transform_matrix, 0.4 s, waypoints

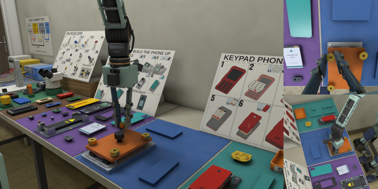R 501 77 72, 0 0 -100, 26 -97 0, 25. Base. Camera 11 -464 366, 71 65 -27, 67 -74 -3
matrix: 0.966 0.258 -0.002 0.501 0.258 -0.966 0.002 0.077 -0.002 -0.002 -1.000 0.072; gripper: 0.025
base: 0.000 0.000 0.000

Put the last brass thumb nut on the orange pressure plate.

matrix: 0.966 0.258 -0.001 0.501 0.258 -0.966 0.002 0.077 -0.001 -0.002 -1.000 0.065; gripper: 0.000
